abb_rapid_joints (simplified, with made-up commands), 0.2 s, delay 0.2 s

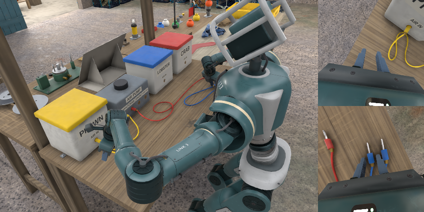R joints 97 82 -120 112 -115 88 -41, 337 -490 15, -11 -41 -90, -97 25 1, 30. L joints 119 76 -122 117 -104 72 -118, 454 374 130, 36 11 -93, 31 -95 1, 30. Torso joints 362. Base. Camera -108 785 816, 47 -66 -58, -84 -53 -7
T_ROB_R: MoveAbsJ [97.4,81.5,-120.0,112.0,-114.7,87.8,-40.5], v10, fine, tool0;
T_ROB_R: g_MoveTo 30.4;
T_ROB_L: MoveAbsJ [119.5,75.8,-122.0,117.4,-104.5,72.2,-118.5], v10, fine, tool0;
T_ROB_L: g_MoveTo 30.4;
Set_torso [362.1];
Set_base [0.0,0.0,0.0];

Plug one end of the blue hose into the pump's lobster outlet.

T_ROB_R: g_MoveTo 0.4;
Set_base [0.1,0.0,0.0];
